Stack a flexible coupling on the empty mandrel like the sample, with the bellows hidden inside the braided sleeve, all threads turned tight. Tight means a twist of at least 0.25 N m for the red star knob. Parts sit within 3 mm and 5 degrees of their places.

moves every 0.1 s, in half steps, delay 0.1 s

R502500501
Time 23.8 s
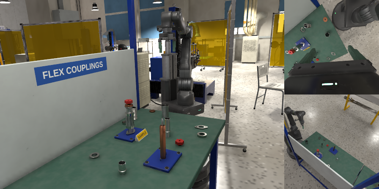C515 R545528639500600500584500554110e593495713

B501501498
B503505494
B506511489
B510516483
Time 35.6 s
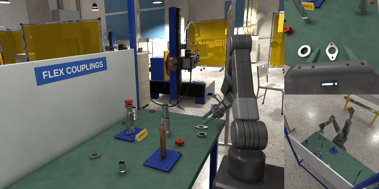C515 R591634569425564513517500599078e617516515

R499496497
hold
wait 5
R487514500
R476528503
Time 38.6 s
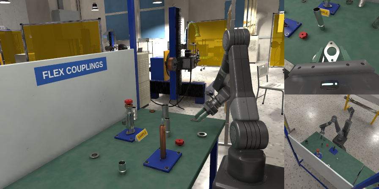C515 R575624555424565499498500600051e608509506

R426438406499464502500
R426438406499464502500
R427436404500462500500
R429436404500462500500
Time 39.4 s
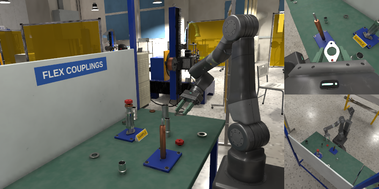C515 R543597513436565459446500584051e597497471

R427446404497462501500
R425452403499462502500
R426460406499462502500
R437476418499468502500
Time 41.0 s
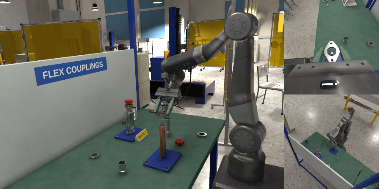C515 R518586479461564434414501551051e594496461

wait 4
R503522499
R501548496502498501500
R501572498
R500586500500500500500
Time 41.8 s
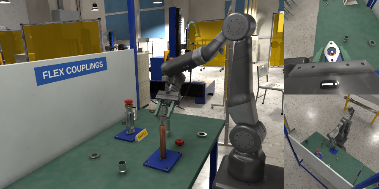C515 R518591479461564434414500551051e591496463

R500594500
R503596499
R502596501
R500594500
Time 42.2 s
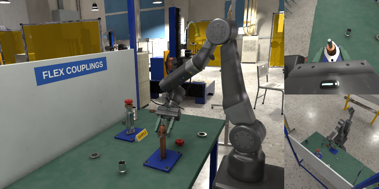C515 R518612479461564434414500551051e578500474

R503590499
R503580499
R502560501
R502542501
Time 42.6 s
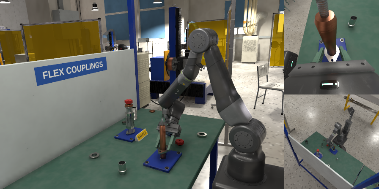C515 R518630479461564434414500551051e564509486

R503528499
R501522498
R501512498
hold
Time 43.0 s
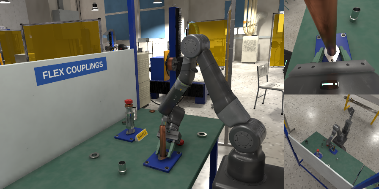C515 R518640479461564434414500551051e558513491

hold
R501498498
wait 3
R503498499500500500525
hold
hold
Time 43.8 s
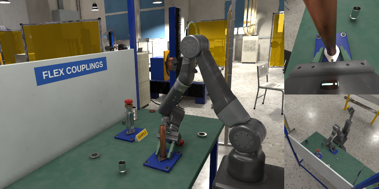C515 R518640479461565434414500551051e558513492

hold
hold
R500500500
R504494506
R515480520
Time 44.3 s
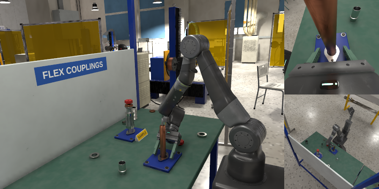C515 R518640479461564434414500551076e558513492

R524464535
R529452552
R533444566500504500482
R532444574500506500500
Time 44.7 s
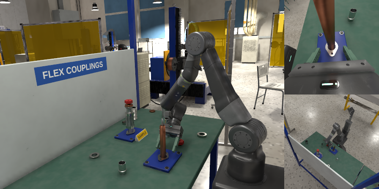C515 R521635485461564434414500551076e565510491

R529448583500510500500
R523452594500514500500
R519456601500518500500
R515460606500522500500
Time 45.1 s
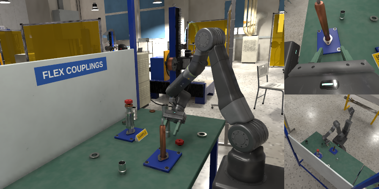C515 R528621506456564437418500558058e576507493

R512462609500522500500
R509462611500522500500
R510466602502522501500
R509472581502518501500
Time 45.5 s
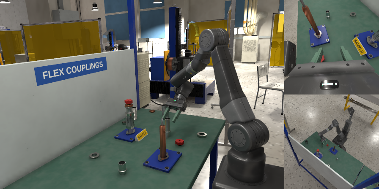C515 R531613531446564445429501570058e581508499

R506478557499514502500
R503488530
R503496511500502500500
hold
